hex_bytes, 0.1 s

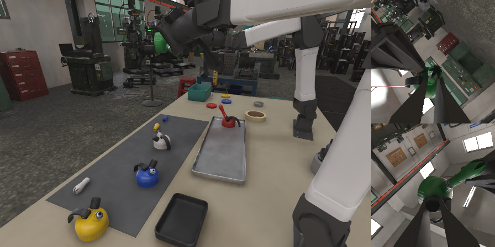R -41 37 663, -87 -11 -49, 50 -25 -83, 18. L -25 47 601, -46 22 86, -64 59 -49, 14. Camera 363, 0 43 90, 100 -1 0

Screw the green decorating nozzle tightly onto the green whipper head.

7F68078037FB7F5800E647F67EB7F96BB800932F15
